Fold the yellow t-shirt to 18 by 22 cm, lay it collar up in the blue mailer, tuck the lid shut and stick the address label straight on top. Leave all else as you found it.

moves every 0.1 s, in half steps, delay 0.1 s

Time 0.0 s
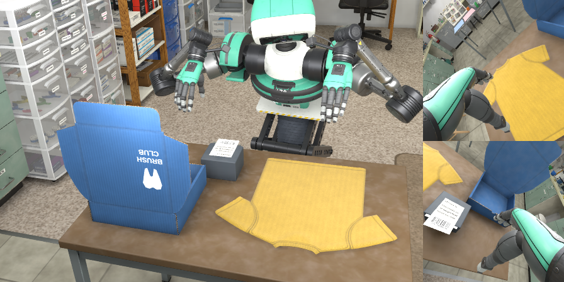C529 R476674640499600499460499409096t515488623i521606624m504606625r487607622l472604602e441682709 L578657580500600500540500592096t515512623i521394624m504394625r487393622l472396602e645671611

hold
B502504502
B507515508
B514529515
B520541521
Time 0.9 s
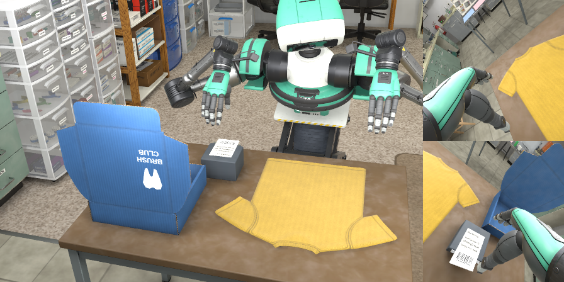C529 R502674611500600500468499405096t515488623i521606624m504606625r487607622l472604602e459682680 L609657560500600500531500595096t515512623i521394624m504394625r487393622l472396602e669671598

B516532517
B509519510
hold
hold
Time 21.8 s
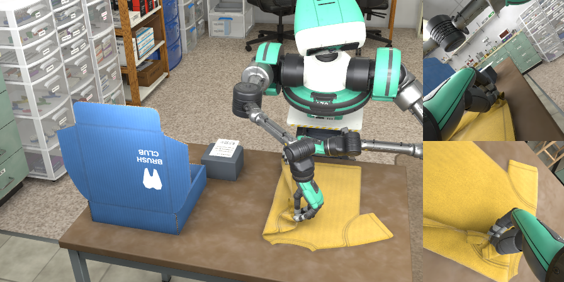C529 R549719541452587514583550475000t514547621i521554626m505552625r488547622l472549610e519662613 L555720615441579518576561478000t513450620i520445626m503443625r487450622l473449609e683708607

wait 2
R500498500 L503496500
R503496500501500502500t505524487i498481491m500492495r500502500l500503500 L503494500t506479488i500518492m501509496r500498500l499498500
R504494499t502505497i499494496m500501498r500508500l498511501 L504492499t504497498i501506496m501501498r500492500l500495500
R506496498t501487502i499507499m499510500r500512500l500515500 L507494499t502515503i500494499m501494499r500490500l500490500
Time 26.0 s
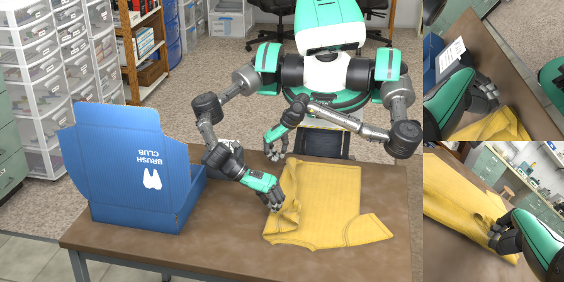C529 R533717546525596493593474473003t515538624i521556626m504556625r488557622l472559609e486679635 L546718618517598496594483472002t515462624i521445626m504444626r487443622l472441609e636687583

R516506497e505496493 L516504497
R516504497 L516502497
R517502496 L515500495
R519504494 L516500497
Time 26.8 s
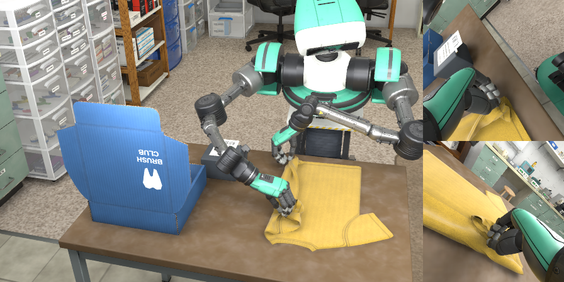C529 R541719544525596493593474473003t515538624i521556626m504556625r488557622l472559609e489680633 L553720616517598496594483472002t515462624i521445626m504444626r487443622l472441609e643688583

R522498494 L516498494
R522500494 L516498494
R520500493501500502500 L516500497
R522500494501500504500 L516500497
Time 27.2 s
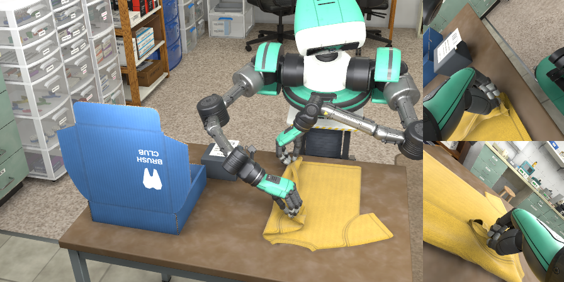C529 R545720543525597493593474473003t515538624i521556626m504556625r488557622l472559609e491680631 L557720615517598496594483472002t515462624i521445626m504444626r487443622l472441609e647688583

R523498493501500504500 L516500494
R523498493501500504500 L517500496
R523498493501500504500 L517500496
R523498496501500504500 L516500497
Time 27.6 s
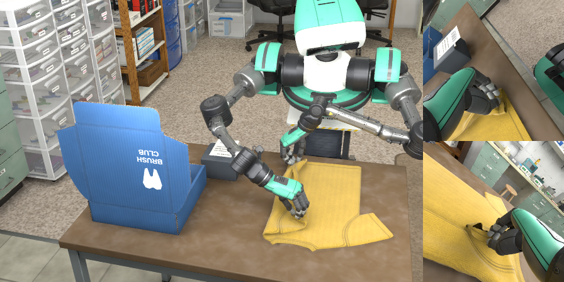C529 R550720541522597494593477473003t515538624i521556626m504556625r488557622l472559609e494680628 L560720614517598496594483472002t515462624i521445626m504444626r487443622l472441609e651689584

R514498498 L510500496
hold
hold
hold
hold
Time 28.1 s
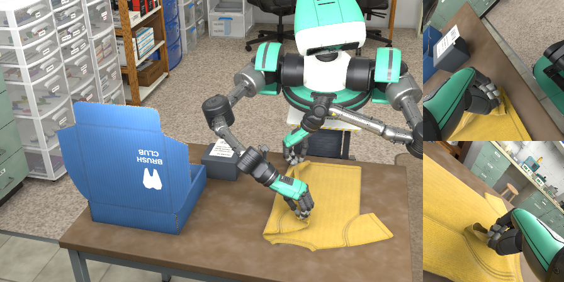C529 R552719541521598494594479473003t515538624i521556626m504556625r488557622l472559609e495679627 L562720613517598496594483472002t515462624i521445626m504444626r487443622l472441609e653689584

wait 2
R502500499
R513500497500500503500e506488492 L501494502501500504500
R526498493502500506500e514486485 L503490500501500507500
R532496491502500506500e520488483 L507488499501500507500
R532500491502500506500 L510488496502500506500
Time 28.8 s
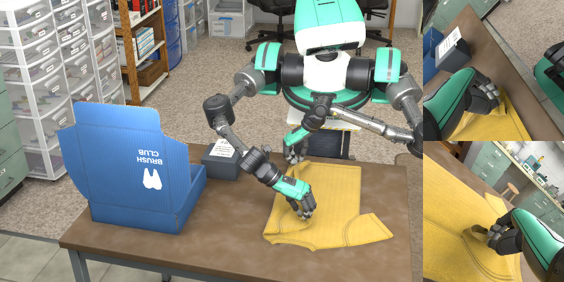C529 R555719540519598495594481472003t515538624i521556626m504556625r488557622l472559609e497677625 L562719614514599496595485472002t515462624i521445626m504444626r487443622l472441609e655689584

R528498492501500507500 L510486496502500506500
R529498494501500507500 L511486498502500506500
R529496491501500507500 L513484497502500506500
R530498492502500509500 L516484497502500506500
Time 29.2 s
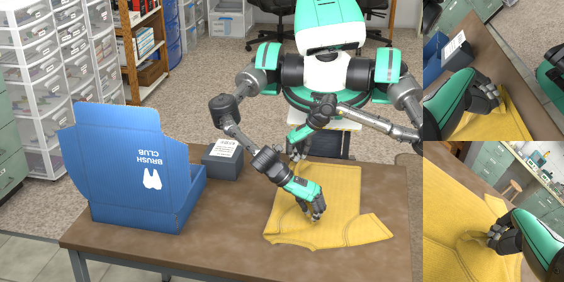C529 R561719538514599496595485472003t515538624i521556626m504556625r488557622l472559609e501676622 L564716613510599497595490472002t515462624i521445626m504444626r487443622l472441609e659689585

R530498492504500507500 L519484494502500506500
R528494492502500506500 L522484494501500504500
R524490495501500507500 L523480493501500504500
R521486497501502507500 L523478493501500504500
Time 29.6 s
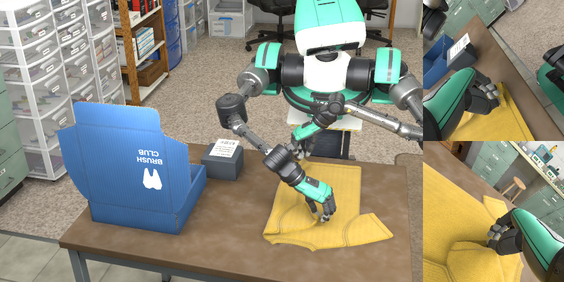C529 R566719536509600498596491472003t515538624i521556626m504556625r488557622l472559609e507674618 L567713612506600498596494472002t515462624i521445626m504444626r487443622l472441609e665688586

R518478500502504506500 L525478492502498506500
R518466503502508506500 L526478493502496506500
R517456504502510509500 L528476492501496504500
R515452505502512509500e499462498 L526476493501496504500
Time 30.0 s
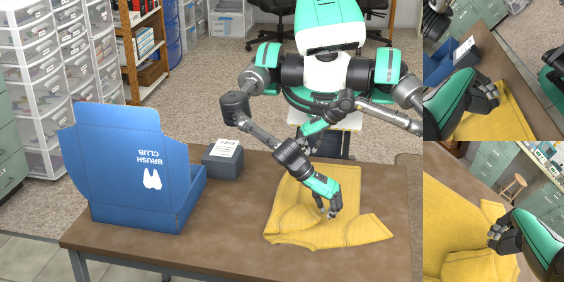C529 R570715536504600499595496469003t515538624i521556626m504556625r488557622l472559609e510670617 L573708610502600500596498473002t515462624i521445626m504444626r487443622l472441609e672687588

R510468505e497472500 L517486496
L507494499e510492502
hold
hold
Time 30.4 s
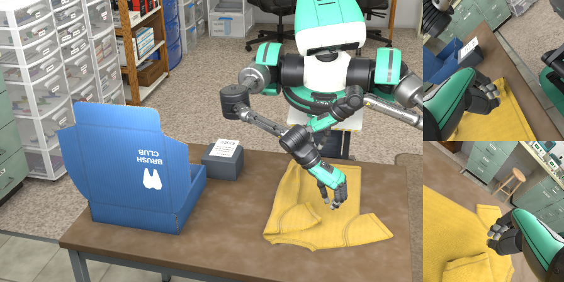C529 R572708537500600500593500464003t515538624i521556626m504556625r488557622l472559609e509665617 L576705609500600500597500475002t515462624i521445626m504444626r487443622l472441609e677685590

R495496504t500497500i500502500m500502500r500502500l500502500 L520498493500496500500t500503500i500497500m500497500r500498500l500498500
R492492507t500492500i500508500m500508500r500508500l500507500 L541494483500494500500t500508500i500492500m500492500r500492500l500493500
R489490509t500491500i500508500m500508500r500508500l500508500 L551490477500492500500t500509500i500491500m500491500r500492500l500493500
R489490512r500506500 L553490476500492500500r500494500l500494500
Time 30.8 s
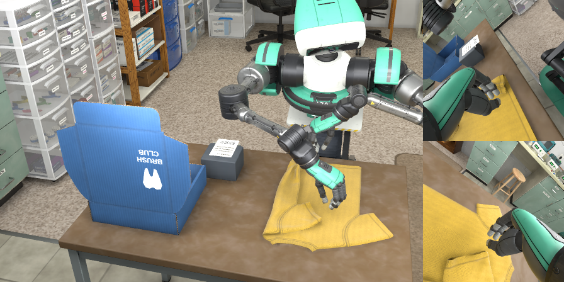C529 R571708538500600500593500464008t515535624i521558626m504559625r488559622l472561609e508665617 L580705608500600500597501477008t515465624i521442626m504441626r487441622l472439609e682684592

R488490513 L556490476500494500500
R489490515i500501500m500501500 L557492474502494499500
R493492519 L557492474502494499500
R491492521 L557492474500492500500
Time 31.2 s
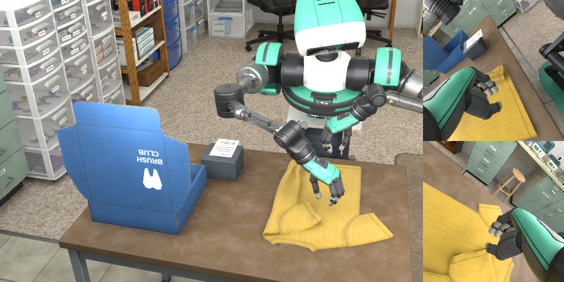C529 R569706540501600500593499464021t515529624i521564626m504564625r488565622l472567609e505664619 L592703602499600500598501482021t515471624i521435626m504435626r487435622l472433609e695679601

R491490523 L557490474500494500500
R494490526 L557492474500494500500
R497492527 L554492474
R498494528 L553494476502496499500
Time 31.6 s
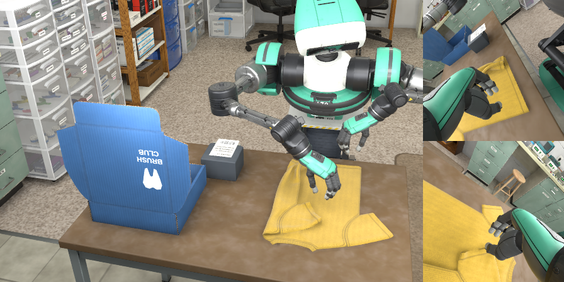C529 R567704545501600500593499464021t515529624i521565626m504565625r488565622l472567609e500664622 L604701597499600500599501487021t515471624i521435626m504435626r487435622l472433609e706672612

R499494530 L551496477
R501494531 L547498475
R503494537e476490518 L542500466
R505494543 L535500454
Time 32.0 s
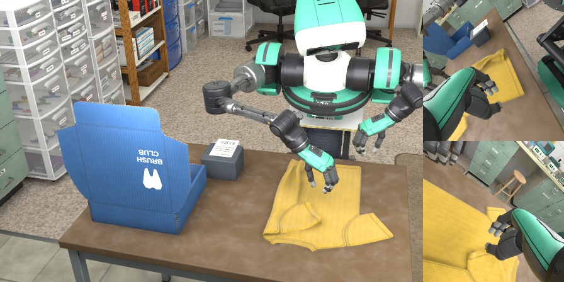C529 R567703551501600500593499464021t515529624i521565626m504565625r488565622l472567609e495664625 L615700592499600501599501488021t515471624i521435626m504435626r487435622l472433609e712664623

R511496549 L525500437500502500500
R514496556500500500500 L517500422499504498500
R517496562 L509502410499506498500e466540442
R518496567 L501502404499506498500e458542436
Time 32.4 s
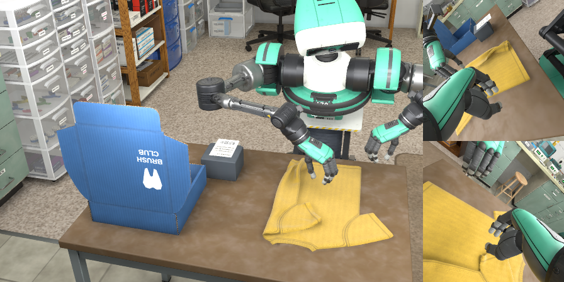C529 R569702561501600500593499464021t515529624i521565626m504565625r488565622l472567609e490662630 L621700579499600501599501487021t515471624i521435626m504435626r487435622l472433609e711667620

R521496567501500502500 L494502402499506498500e448540431
R523500567 L490504403499506498500
R522498563 L485502412497506500500
R523498560 L482504423497506500500
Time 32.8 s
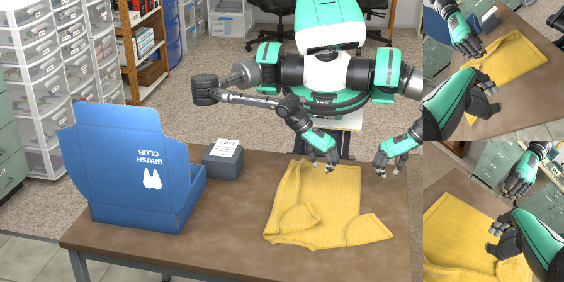C529 R574702575500600500593500464021t515529624i521565626m504565625r488565622l472567609e485660634 L621701559500600501598501483021t515471624i521435626m504435626r487435622l472433609e701675606

R529500555e495490507 L479504433499506498500
R537504550500498500500e502488499 L479506439499506498500
R545508546500496500500 L479508442
R552512545500494500500 L479510442497504500500
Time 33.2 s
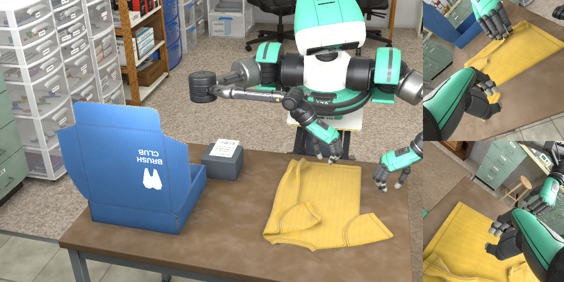C529 R580702587500600500593499464021t515529624i521565626m504565625r488565622l472567609e484659636 L617702544500600501598500478021t515471624i521435626m504435626r487435622l472433609e689679596

R557514541 L477512443497506500500
R560516538500494500500 L478516447499506498500
R558516534500494500500 L479516452500504500500
R555518530502494499500e536496469 L483516456498504501500
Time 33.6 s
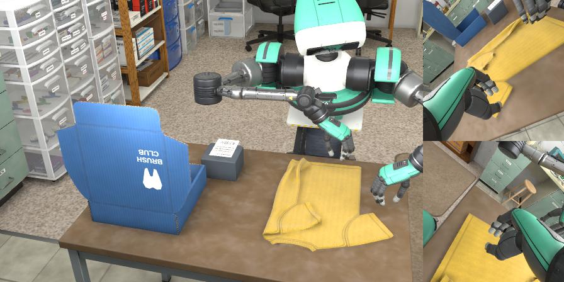C529 R591705596500600500595500468021t515529624i521565626m504565625r488565622l472567609e489658631 L612705532500600501597500474021t515471624i521435626m504435626r487435622l472433609e678679588

R549518523 L486518462
R544518520499496498500 L487518469497502500500
R534518515 L489516478
R525516510500498500500 L493514485499502498500
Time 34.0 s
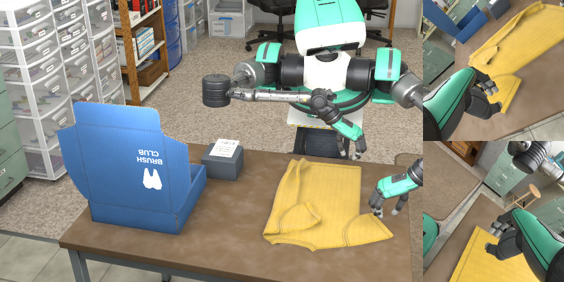C529 R602709601500600500596500471021t515529624i521565626m504565625r488565622l472567609e495658625 L609709524499600501596501472021t515471624i521435626m504435626r487435622l472433609e669679584

R518514506 L496514490
R511516504 L498514494
R508516503 L499516496
R507516502 L499516498
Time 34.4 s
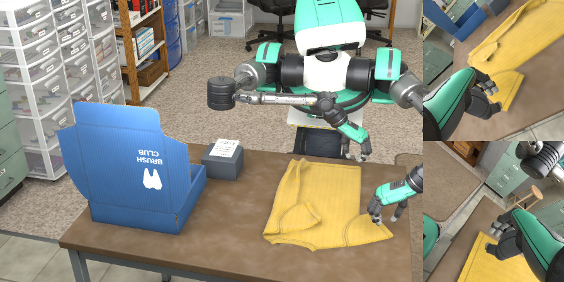C529 R606713602500600500596500472021t515529624i521565626m504565625r488565622l472567609e499660622 L608713521500600501596500471021t515471624i521435626m504435626r487435622l472433609e665679583

R504514502 L499514498e503500500
R503514500 L499514498e503500500
R501514502 L499512498e501502502
R503512500 L498512501e500504503
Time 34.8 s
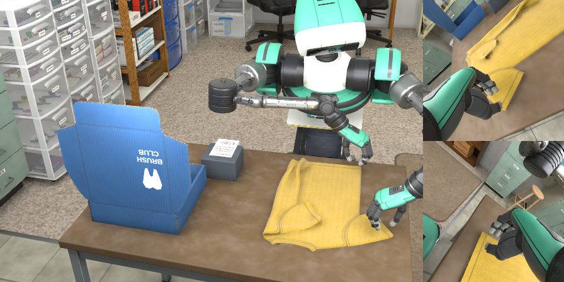C529 R607716603500600500596500472021t515529624i521565626m504565625r488565622l472567609e500661622 L608716521500600501596500471021t515471624i521435626m504435626r487435622l472433609e665679583

R501506502
R501502502
L500500500
hold
